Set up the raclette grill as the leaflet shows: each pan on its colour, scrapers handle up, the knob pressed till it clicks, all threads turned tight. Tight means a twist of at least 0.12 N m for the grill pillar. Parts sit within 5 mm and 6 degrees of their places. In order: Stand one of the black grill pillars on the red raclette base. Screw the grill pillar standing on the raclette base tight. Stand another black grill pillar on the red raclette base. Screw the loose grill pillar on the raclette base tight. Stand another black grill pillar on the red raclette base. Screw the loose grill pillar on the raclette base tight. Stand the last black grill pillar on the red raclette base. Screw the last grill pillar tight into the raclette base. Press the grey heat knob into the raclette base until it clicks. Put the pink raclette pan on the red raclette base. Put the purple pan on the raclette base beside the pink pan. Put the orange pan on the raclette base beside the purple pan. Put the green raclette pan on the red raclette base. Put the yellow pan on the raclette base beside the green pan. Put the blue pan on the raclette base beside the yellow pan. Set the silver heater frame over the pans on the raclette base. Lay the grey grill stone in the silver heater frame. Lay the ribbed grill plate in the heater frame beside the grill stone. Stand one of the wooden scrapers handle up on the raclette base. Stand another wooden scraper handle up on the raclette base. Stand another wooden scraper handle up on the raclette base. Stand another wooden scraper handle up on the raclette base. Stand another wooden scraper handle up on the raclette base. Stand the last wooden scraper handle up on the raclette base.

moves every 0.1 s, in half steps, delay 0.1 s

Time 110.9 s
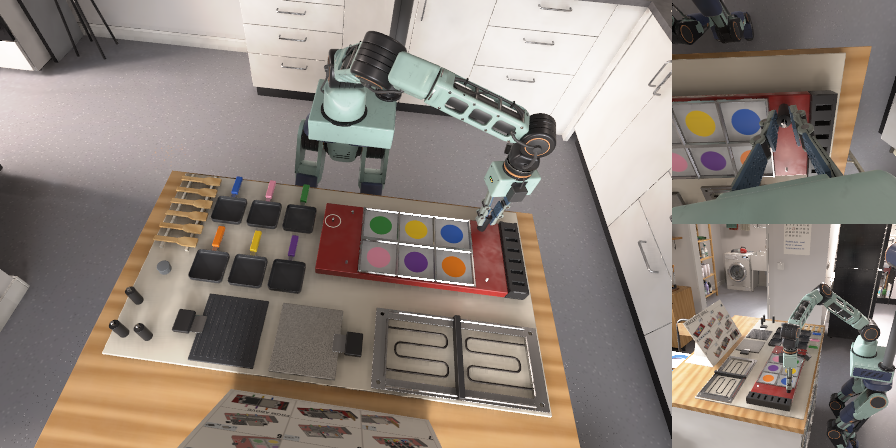C555 R604706395500600500600500497020e525619428

R498500499499616502500
R498500499499616502500
R498500499499618502500e520480522
R498502499499618502500
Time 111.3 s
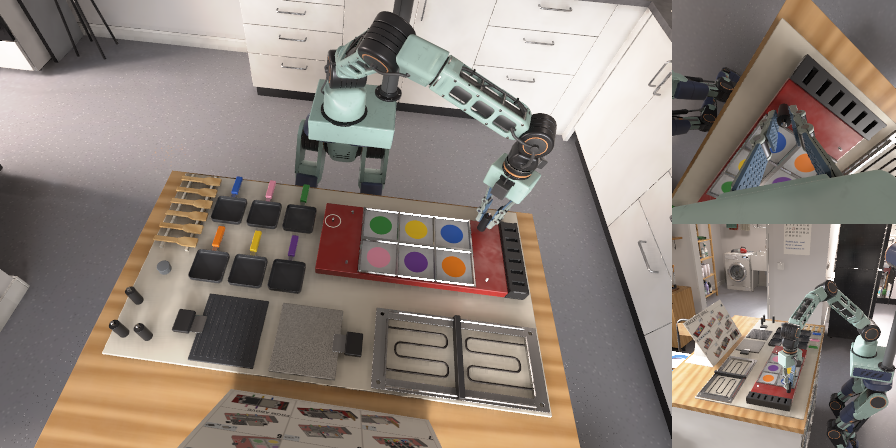C555 R604706395500600500570500428020e529613434

R498502499499618502500
R498502499501616503500
R497502501501618503500
R497502501499616502500
